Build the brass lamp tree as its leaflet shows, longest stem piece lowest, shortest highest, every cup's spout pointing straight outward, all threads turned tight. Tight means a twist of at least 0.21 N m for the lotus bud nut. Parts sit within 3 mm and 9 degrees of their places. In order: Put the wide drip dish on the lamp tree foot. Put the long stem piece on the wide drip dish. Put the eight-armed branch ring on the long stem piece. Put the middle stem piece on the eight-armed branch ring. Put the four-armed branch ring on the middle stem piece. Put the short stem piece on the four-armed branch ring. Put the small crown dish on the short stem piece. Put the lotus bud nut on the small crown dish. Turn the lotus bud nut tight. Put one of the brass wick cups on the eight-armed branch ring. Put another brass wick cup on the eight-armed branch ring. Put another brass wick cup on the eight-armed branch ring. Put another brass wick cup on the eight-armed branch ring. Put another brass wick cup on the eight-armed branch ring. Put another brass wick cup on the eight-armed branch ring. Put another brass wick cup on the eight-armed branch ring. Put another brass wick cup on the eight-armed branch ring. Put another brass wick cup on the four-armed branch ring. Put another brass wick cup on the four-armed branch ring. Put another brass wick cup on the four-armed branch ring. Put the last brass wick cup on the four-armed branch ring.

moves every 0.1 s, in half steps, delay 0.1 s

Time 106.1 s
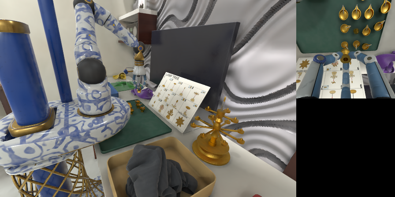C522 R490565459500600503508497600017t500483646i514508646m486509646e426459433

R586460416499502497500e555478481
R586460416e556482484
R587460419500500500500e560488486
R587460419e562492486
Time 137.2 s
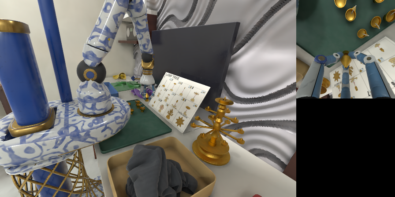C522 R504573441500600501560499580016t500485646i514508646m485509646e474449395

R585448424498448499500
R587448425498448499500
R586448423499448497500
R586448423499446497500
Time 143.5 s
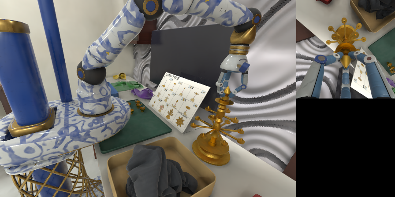C522 R578539373500600499444500583016t500485646i514508646m485509646e498469361

R499502497500610500500
R499502497500610500500t499510495i487492492
R501502498500610500500t499510495
R501502498500610500500
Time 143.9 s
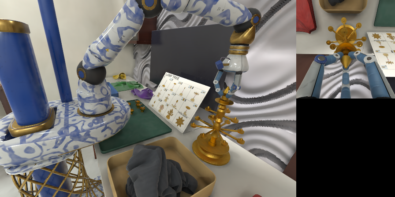C522 R578539373500600500524500597016t500485646i514508646m486509646e498467366

R501502498500610500500t499510496m514490492
R501502498500610500500e499496513
R500502496500610500500
R500502496500610500500i485493492m512489492
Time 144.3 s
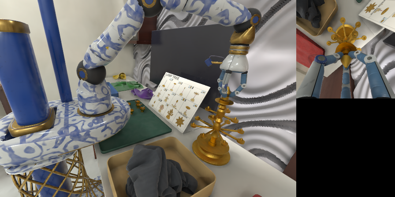C522 R578539373499600500588501547017t500485646i515508646m487510645e498466370

R502502496498608499500
R502502496499608497500
R500502496499610497500
R500502496498610499500
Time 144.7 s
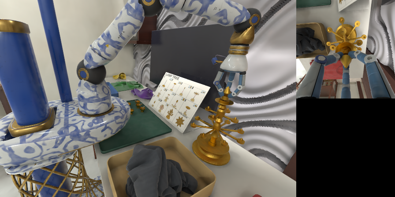C522 R578539373500600500595500467017t500485646i515507646m487509645e498465374

R502502496498610499500
R500502494499610497500i484494492m512488492
R500502494499610497500e499498513
R500502494498610499500
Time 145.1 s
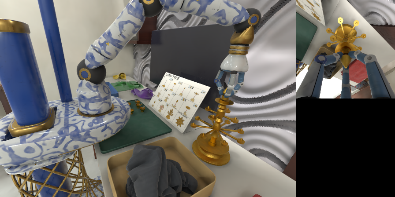C522 R578540373500600500539500408017t500484646i515507646m486509646e498464378

R499502493498610499500
R498502495498610499500t500511495i484496493
R498502495498610499500
R498502495498610499500
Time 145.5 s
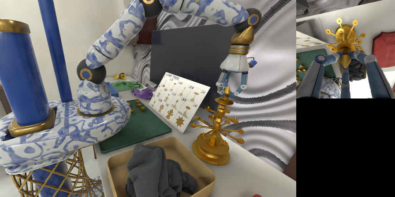C522 R578540373500600500459500409017t500484647i514507646m485507646e499465383

R498502495498610499500
R498502495498610499500
R498502495498604499500i487495493m514492492
R497502497498568499500
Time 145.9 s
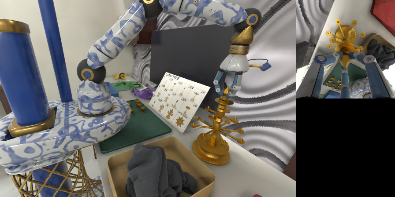C522 R578540373500600500405500468017t500484647i512508646m484507646e499465387

hold
R499502497499504502500
Ri489494494m515492492
hold
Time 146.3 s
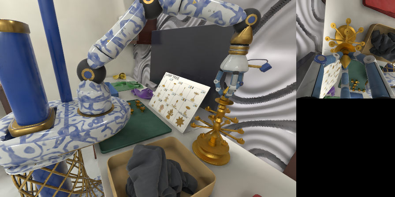C522 R578540373500600500402500478017t500484646i513508646m484507646e499465388

Rt500509496i491495495m512494494
R499502497499498502500t500504498i496498498m505498498
R498500499499496502500t500499500i500501500m499500500
R498500499500492500500t500499500i501501500m499501500
R498502499500486500500t500498500i501501500m499501500
R498502499499454502500t500498500i502501500m499501500e498498484
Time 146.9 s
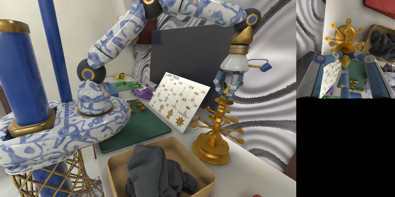C522 R578540373500600500403500474021t500482647i514509646m482508646e499465387

R500502500499416502500t500495500i505503500m496503500
R500500500500400500500t500493499i507503500m494505500
R500500500500398500500t500493499i506503500m496504500
R500500500499398502500t500497500m499502500
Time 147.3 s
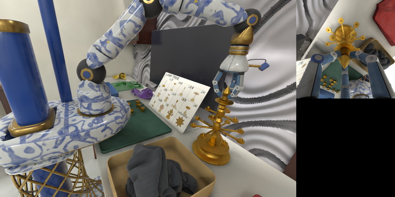C522 R578540373500600499437500423032t500475646i519512646m478511646e499464383

R500500500499396502500m500501500
R500498500502396501500i501500500
R499498502502398501500t500501500
R500500500499398502500
